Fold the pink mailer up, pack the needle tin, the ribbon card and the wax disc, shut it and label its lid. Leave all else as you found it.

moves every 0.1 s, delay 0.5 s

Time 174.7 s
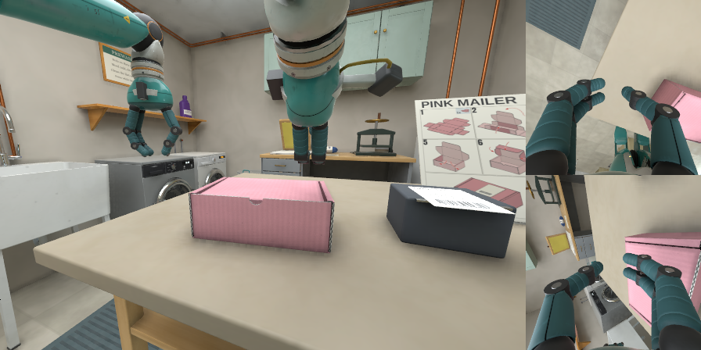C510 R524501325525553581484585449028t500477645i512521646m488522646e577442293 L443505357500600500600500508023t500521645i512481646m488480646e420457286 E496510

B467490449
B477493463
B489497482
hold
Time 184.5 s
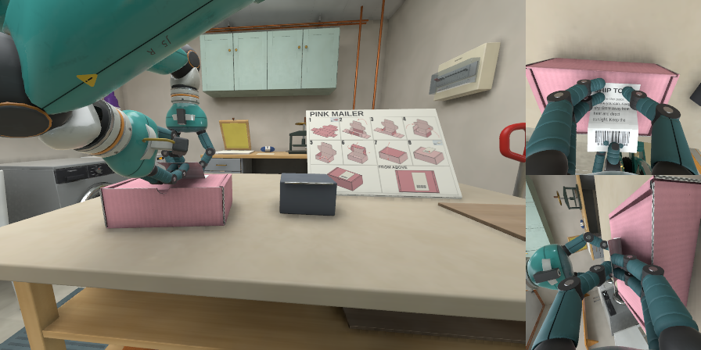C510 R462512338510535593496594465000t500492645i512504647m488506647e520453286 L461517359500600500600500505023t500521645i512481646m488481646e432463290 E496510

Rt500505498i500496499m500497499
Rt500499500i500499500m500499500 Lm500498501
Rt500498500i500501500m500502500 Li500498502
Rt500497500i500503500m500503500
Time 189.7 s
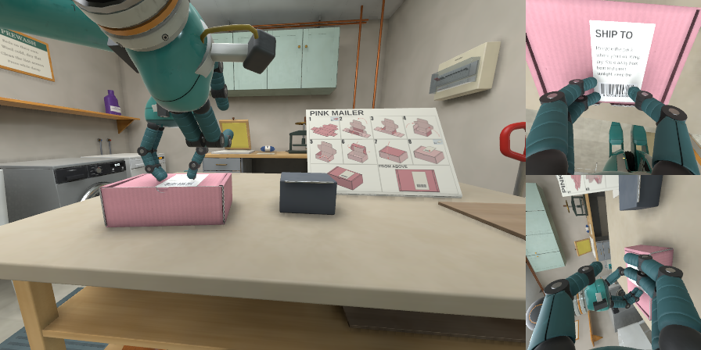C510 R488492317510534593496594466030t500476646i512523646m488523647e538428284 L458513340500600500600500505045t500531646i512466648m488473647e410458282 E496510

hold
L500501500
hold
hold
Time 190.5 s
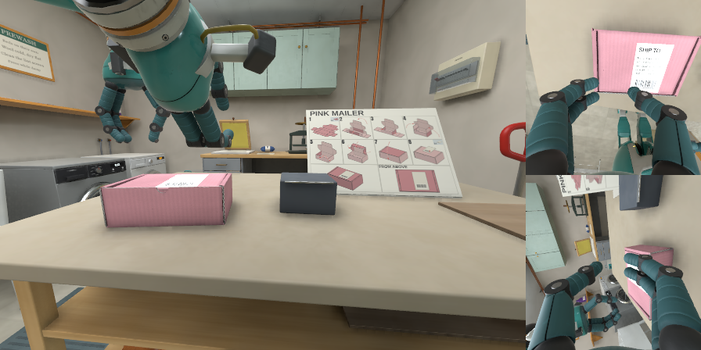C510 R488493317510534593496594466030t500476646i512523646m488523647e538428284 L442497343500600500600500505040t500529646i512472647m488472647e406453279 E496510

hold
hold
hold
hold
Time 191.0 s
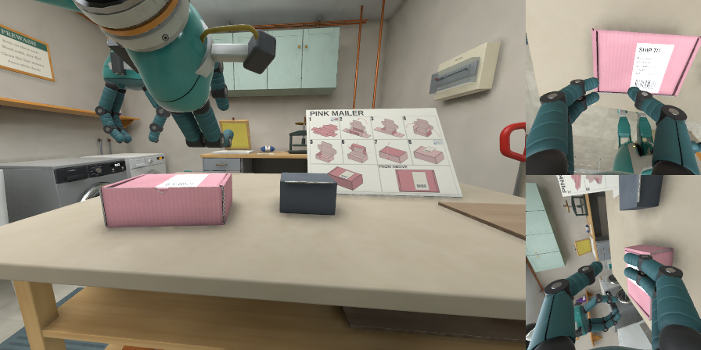C510 R488493317510534593496594466030t500476646i512523646m488523647e538428284 L442498343500600500600500505040t500529646i512472647m488472647e406453279 E496510

done
